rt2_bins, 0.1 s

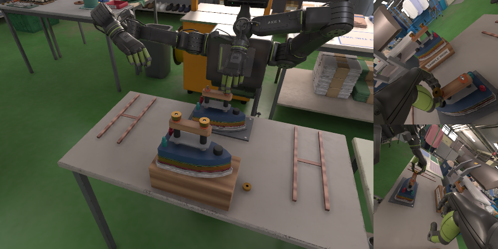R 438 -301 253, -3 20 -98, 33 93 18, 20, tips 16 22 106, 17 71 107, 6 44 74, -10 41 66, -22 39 59. L 358 19 183, 0 1 -100, -100 0 0, 19, tips 17 -29 124, 24 -62 125, 7 -63 125, -10 -41 60, -21 -40 54. Base. Camera 1165 142 667, -72 -26 -64, -34 94 0

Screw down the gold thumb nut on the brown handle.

0 128 128 128 128 128 128 201 128 128 128 128 128 128 128 128 128 128 128 128 128 128 128 128 128 128 128 129 88 244 128 128 128 128 128 128 128 128 128 128 128 128 128 128 127 128 128 128
